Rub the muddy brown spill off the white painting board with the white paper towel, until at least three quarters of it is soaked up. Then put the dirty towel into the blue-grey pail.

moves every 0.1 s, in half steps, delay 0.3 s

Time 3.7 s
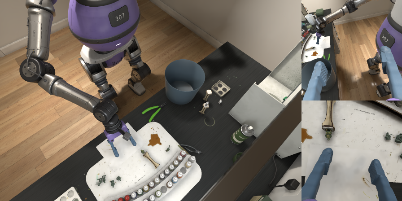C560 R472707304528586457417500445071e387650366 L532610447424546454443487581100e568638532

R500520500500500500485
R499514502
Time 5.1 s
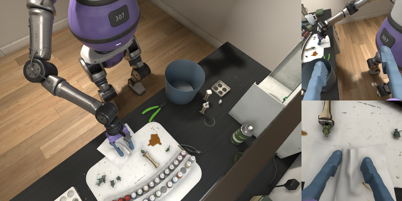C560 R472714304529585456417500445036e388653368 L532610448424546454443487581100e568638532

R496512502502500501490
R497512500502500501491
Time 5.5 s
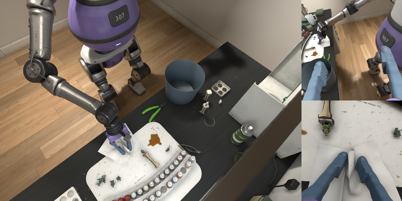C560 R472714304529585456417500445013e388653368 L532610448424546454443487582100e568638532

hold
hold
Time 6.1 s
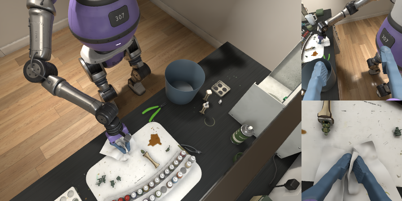C560 R472714304529585456417500445002e388653368 L532610448424546454443487582100e568638532

R541448522500494500500
R561466535500488500500
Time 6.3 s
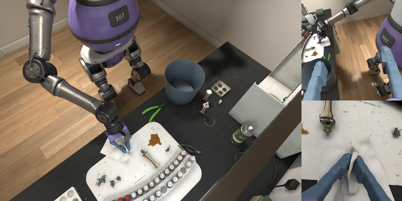C560 R472712305529585456417500445002e388653368 L532610447424546454443487581100e568638532

R574484544500486500500
R580494546498486499500
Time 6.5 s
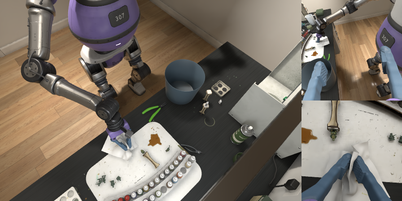C560 R475705306529585456417500445002e388651367 L532610448424546454443487582100e568638532

R579500545498488499500
R571500539498488499500
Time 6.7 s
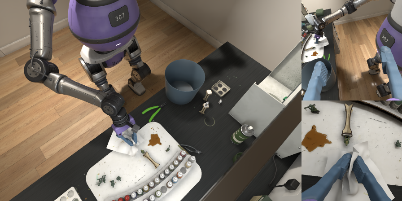C560 R482702311531585458420500440002e391650366 L532610447424546454443487581100e568638532

R553498529498490499500
R533500519
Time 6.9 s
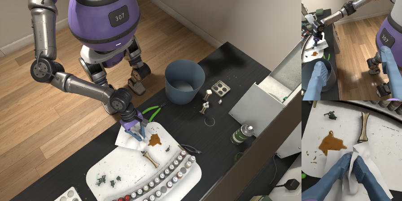C560 R491701316534585459423500436002e396651367 L532610447424546454443487582100e568638532

R513502509500498500500
hold
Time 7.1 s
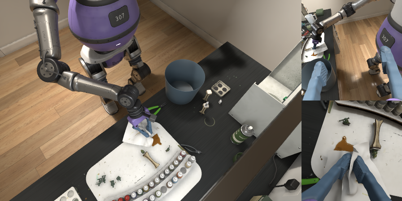C560 R499701320536584460426500433002e402651368 L532610447424546454443487581100e568638532

R500500500
hold
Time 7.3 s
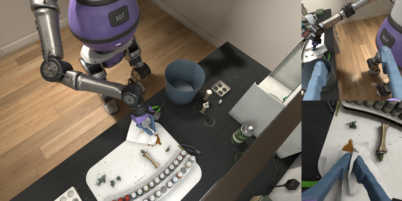C560 R501701322536584460427500432002e405652369 L532610447424546454443487581100e568638532

hold
R502514497
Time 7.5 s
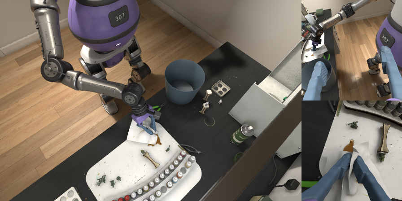C560 R502701322536584461427500432002e405652369 L532610447424546454443487581100e568638532

R505530494
R508546493498500499500
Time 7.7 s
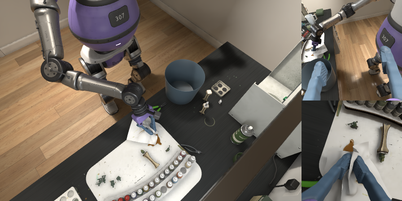C560 R502701322536584461427500432002e405652369 L532610447424546454443487581100e568638532

R509552491498500496500
R506546495
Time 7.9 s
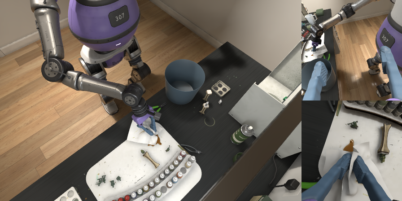C560 R502703321536584461427500432002e406652369 L532610448424546454443487581100e568638532

R504532498
R513518502
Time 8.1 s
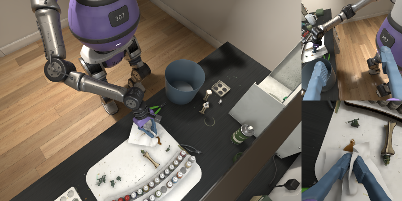C560 R503709321537584460427500432002e407653370 L532610447424546454443487581100e568638532

R526508504498500499500
R534506498497500498500
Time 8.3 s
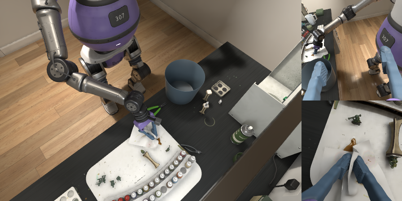C560 R504713320538584460427500432002e409655371 L532610447424546454443487581100e568638532

R533506485
R523506472497500498500
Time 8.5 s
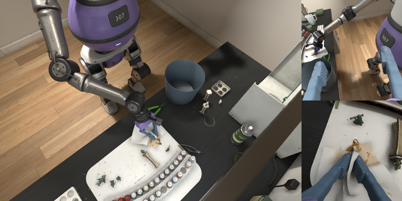C560 R505714320538583460427500432002e410655372 L531610448424546454443487581100e568638532

R510506465
R493506465497500498500
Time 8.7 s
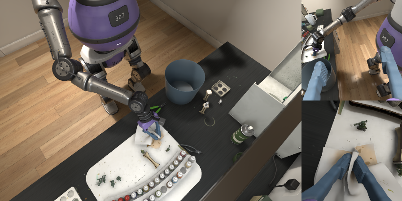C560 R509714320539582459427500432002e414655373 L531610448424546454443487582100e568638532

R479506467497500498500
R471506479
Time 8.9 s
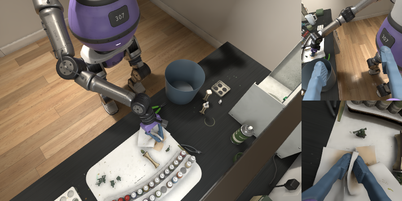C560 R511714317540582458427500432002e418654374 L532610448424546454443487582100e568638532

R466506492498500499500
R470506508497500498500
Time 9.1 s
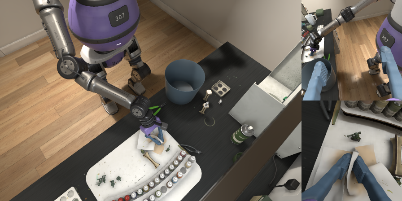C560 R510714313541581457427500431002e419653374 L532610448424546454443487581100e568638532

R477506518
R494506525498502499500
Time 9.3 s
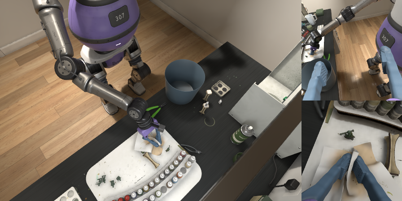C560 R508714312541580457427500431002e417653373 L532610448424546454443487581100e568638532

R509506529498500499500
R524506525498500499500
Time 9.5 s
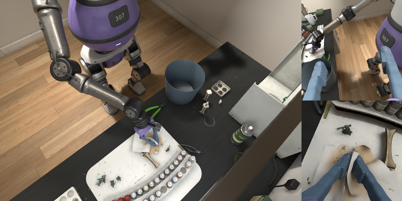C560 R505714313542579456427500431002e412655372 L532610448424546454443487581100e568638532

R533506516498500499500
R535506503
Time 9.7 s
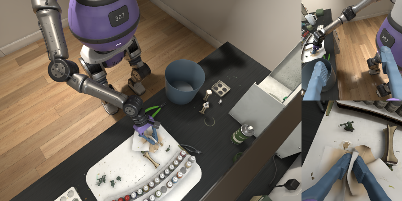C560 R505714315543578455427500432002e409656372 L532610448424546454443487581100e568638532

R531506488
R520506475500500500500
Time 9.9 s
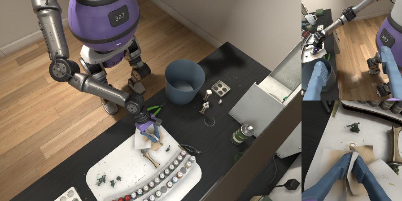C560 R507714317543578454427500432002e410657373 L531610448424546454443487582100e568638532

R508506469
R489506467
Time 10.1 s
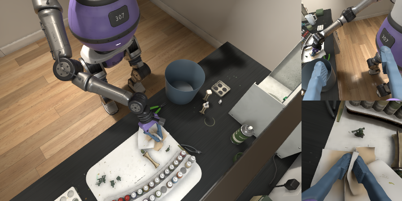C560 R511714317543577454427500432002e414656374 L531610448424546454443487582100e568638532

R477506471
R465506480
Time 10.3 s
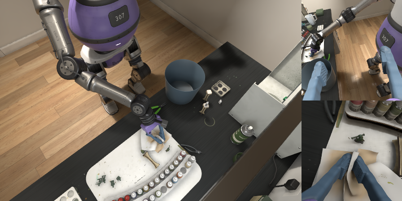C560 R513714315543577454427500432002e418655374 L532610448424546454443487582100e568638532

R462506495
R467506508
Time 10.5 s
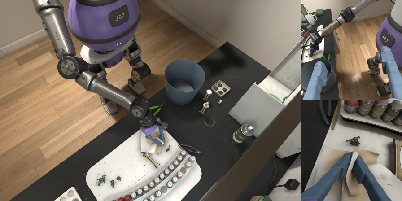C560 R512714312544577454427500431002e419654374 L532610448424546454443487581100e568638532

R477506521
R492506529
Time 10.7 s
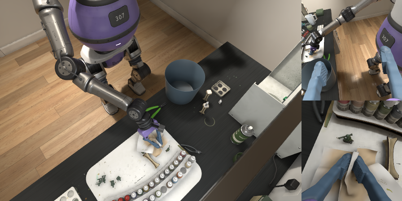C560 R508714310544577454427500432002e417654373 L532610448424546454443487581100e568638532

R505506531
R518506526
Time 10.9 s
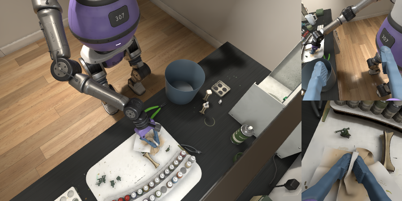C560 R506714311544577454427500432002e412655372 L532610448424546454443487581100e568638532

R528506516
R530506502
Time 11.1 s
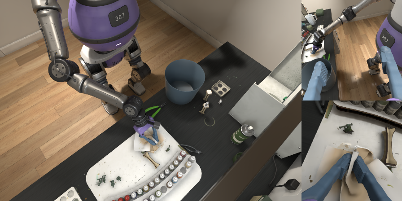C560 R505714314544577453427500432002e410656372 L532610448424546454443487581100e568638532

R528506488
R519506477
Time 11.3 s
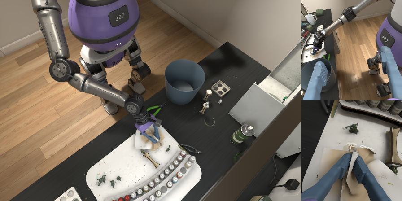C560 R507714316543577453427500432002e410657373 L531610448424546454443487582100e568638532

R507506470
R491506469
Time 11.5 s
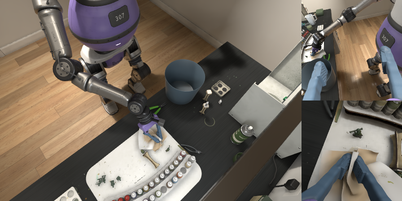C560 R510714316543577454427500432002e414656374 L531610448424546454443487582100e568638532

R476506472
R467506481
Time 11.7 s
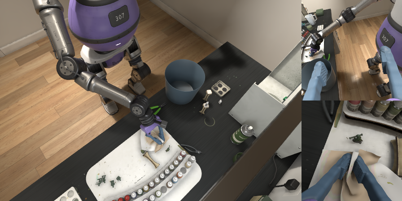C560 R512714314544577454427500431002e417655374 L532610448424546454443487582100e568638532

R466506495
R470506508
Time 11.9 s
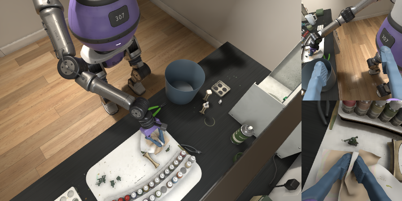C560 R511714311544577454427500431002e419654374 L532610448424546454443487581100e568638532

R479506519
R491506526
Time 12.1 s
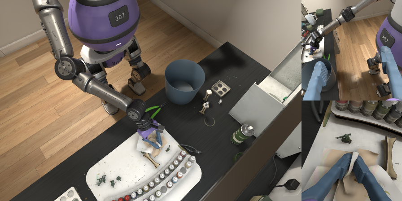C560 R508714310544577454427500431002e416654373 L532610448424546454443487581100e568638532

R503506527
R507506520
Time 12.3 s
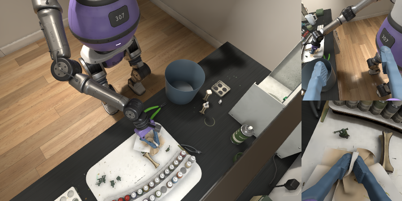C560 R505714311544577454427500432002e412655372 L532610448424546454443487581100e568638532

hold
hold
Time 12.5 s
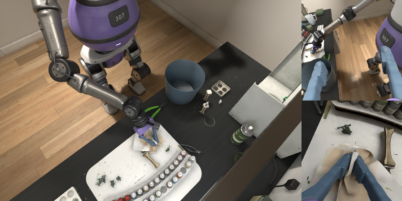C560 R505714313544577453427500432002e410656372 L532610448424546454443487581100e568638532

hold
R514506508
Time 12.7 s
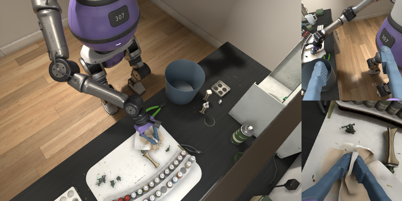C560 R506714315543577453427500432002e410656373 L532610448424546454443487582100e568638532

R526506509
R530506500
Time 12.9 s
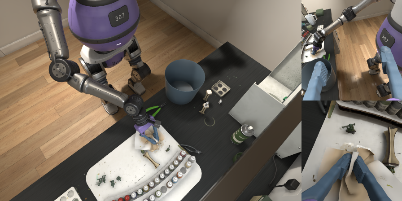C560 R506714315543577453427500432002e410656373 L531610448424546454443487582100e568638532

R524506488
R514506478
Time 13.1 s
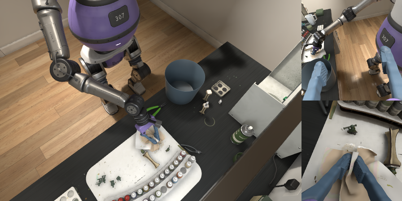C560 R507714315543577453427500432002e411656373 L531610448424546454443487582100e568638532

R501506471
R488506469
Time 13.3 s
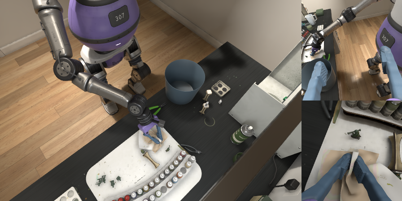C560 R510714315543577454427500432002e414656374 L531610448424546454443487582100e568638532

R477506474
R469506485
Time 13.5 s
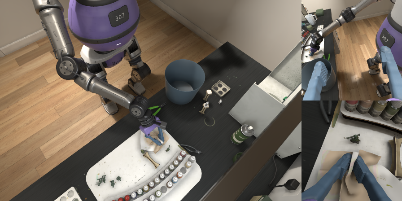C560 R512714313544577454427500431002e417655374 L532610448424546454443487581100e568638532

R468506496
R474506508
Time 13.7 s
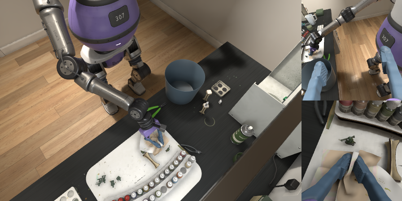C560 R510714310544577454427500431002e418654374 L532610448424546454443487581100e568638532

R481508519
R494506525
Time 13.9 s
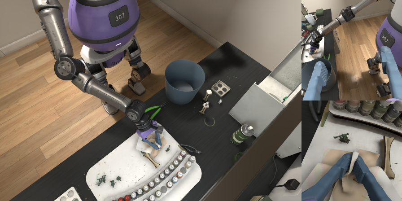C560 R507714309544577454427500432002e416654373 L532610448424546454443487581100e568638532

R507506525
R519506521
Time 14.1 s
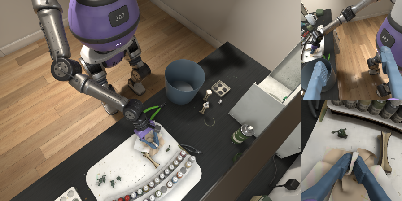C560 R505714310544577454427500432002e413655372 L532610448424546454443487581100e568638532

R527506514
R526508502
